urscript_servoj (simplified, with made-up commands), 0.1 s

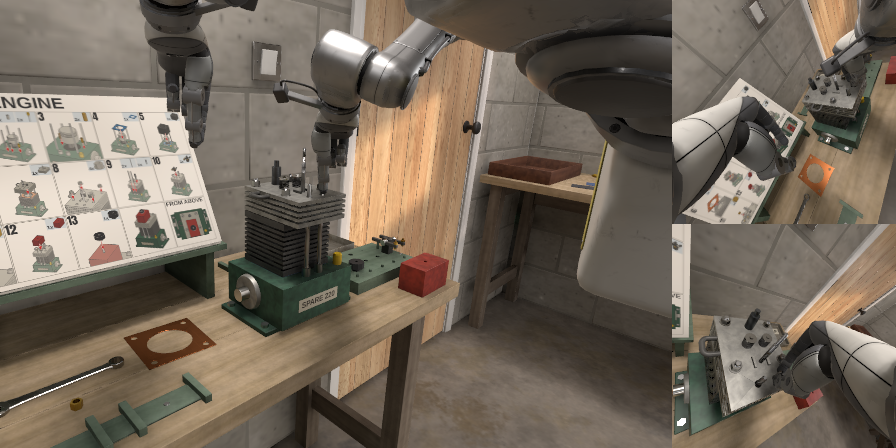R joints 103 34 -98 121 74 -100 153, 579 -44 260, 6 -5 -100, 70 -71 8, 0, tips 17 40 134, 18 59 135, 7 47 69, -11 45 61. L joints 88 79 -79 129 77 -52 43, 595 193 351, 0 0 -100, -82 58 0, 11, tips 15 -31 134, 17 -70 136, 6 -47 80, -11 -43 71. Torso joints 691. Base. Camera 42 512 422, 64 -71 -29, -73 -68 6
right: servoj([1.7906, 0.5989, -1.7139, 2.1162, 1.2852, -1.7440, 2.6659])
right: rq_move(255)
right: set_thumb([0.017, 0.040, 0.134])
right: set_index([0.018, 0.059, 0.135])
right: set_middle([0.007, 0.047, 0.069])
right: set_ring([-0.011, 0.045, 0.061])
left: servoj([1.5396, 1.3706, -1.3854, 2.2508, 1.3454, -0.9078, 0.7464])
left: rq_move(229)
left: set_thumb([0.015, -0.031, 0.134])
left: set_index([0.017, -0.070, 0.136])
left: set_middle([0.006, -0.047, 0.080])
left: set_ring([-0.011, -0.043, 0.071])
set_torso([0.691])
set_base([0.000, 0.000, 0.0000])

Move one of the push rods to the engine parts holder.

right: servoj([1.7983, 0.6038, -1.7059, 2.1207, 1.2957, -1.7490, 2.6632])
right: set_thumb([0.018, 0.050, 0.131])
right: set_index([0.019, 0.051, 0.132])
right: set_middle([0.007, 0.048, 0.068])
right: set_ring([-0.011, 0.046, 0.061])
left: set_thumb([0.016, -0.031, 0.135])
left: set_index([0.017, -0.069, 0.136])
